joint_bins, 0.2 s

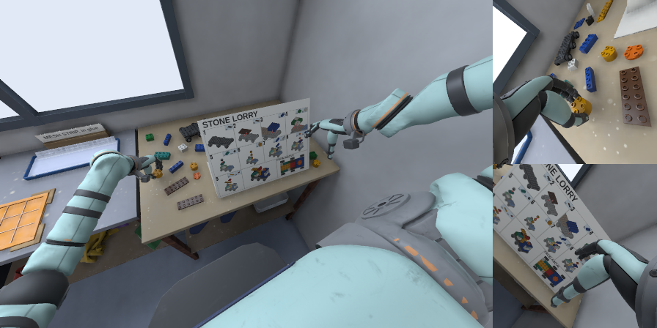R joints 18 147 -49 142 23 -6 107, 306 -409 237, 0 0 -100, 100 0 0, 81, tips 13 -10 103, 18 89 104, 3 90 105. L joints 44 22 -30 77 59 -74 20, 580 94 45, 0 1 -100, -82 57 0, 26, tips 12 -20 104, 20 -59 105, 5 -58 105. Torso joints 281. Base. Head -28 49. Camera 106 -37 601, 51 -30 -80, -46 -89 4

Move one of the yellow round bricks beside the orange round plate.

128 128 128 128 128 128 128 255 128 128 128 128 128 128 128 128 128 124 124 120 145 134 120 124 34 129 125 127 127 129 128 128 129 128 128 128 128 128 128 128
